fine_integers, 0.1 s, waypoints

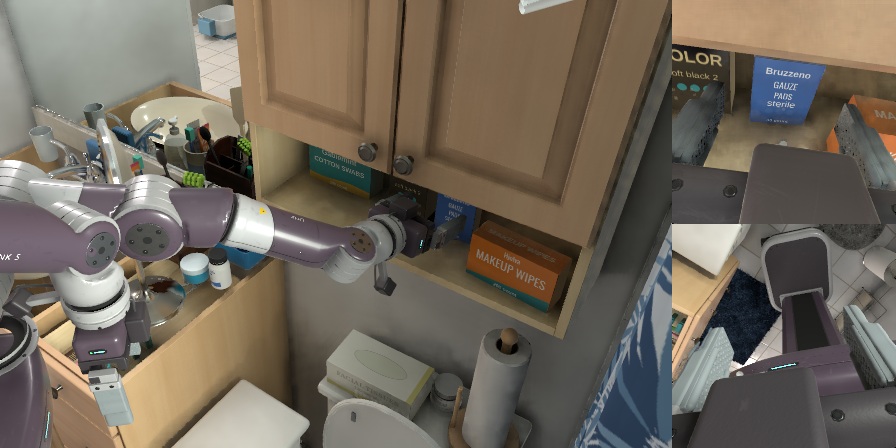R 283 36 94, 0 0 -100, 0 -100 0, 94. L 757 307 96, 76 62 -20, 63 -78 0, 94. Camera 458 -473 703, 14 78 -61, 99 -17 1
28331,3636,9444,-31368,3,-4,9400,75657,30674,9624,-20293,-7223,-16592,9400

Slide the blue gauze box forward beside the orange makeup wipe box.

28416,3652,9487,-31390,4,0,9400,76991,31819,8413,-20346,-7228,-16627,9400
